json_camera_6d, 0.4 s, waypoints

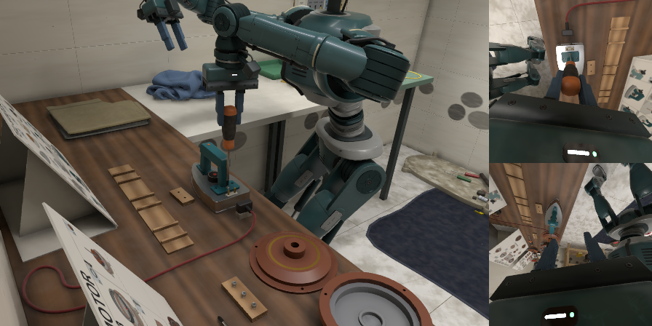R -188 -324 1088, 37 93 7, 45 -25 86, 50. L -34 -98 876, -5 88 48, -95 11 -28, 28. Base. Camera 558, 4 -88 -48
{"right": {"position": [-0.188, -0.324, 1.088], "rotation": [-0.812, 0.283, 0.510, 0.452, -0.249, 0.857], "gripper": 0.050}, "left": {"position": [-0.034, -0.098, 0.876], "rotation": [0.300, 0.467, -0.832, -0.953, 0.106, -0.285], "gripper": 0.028}, "base": [0.000, 0.000, 0.000]}

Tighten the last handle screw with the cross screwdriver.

{"right": {"position": [-0.188, -0.324, 1.088], "rotation": [-0.812, 0.282, 0.511, 0.452, -0.249, 0.857], "gripper": 0.050}, "left": {"position": [-0.035, -0.090, 0.881], "rotation": [0.006, 0.478, -0.878, -0.999, -0.037, -0.028], "gripper": 0.008}, "base": [0.000, 0.000, 0.000]}
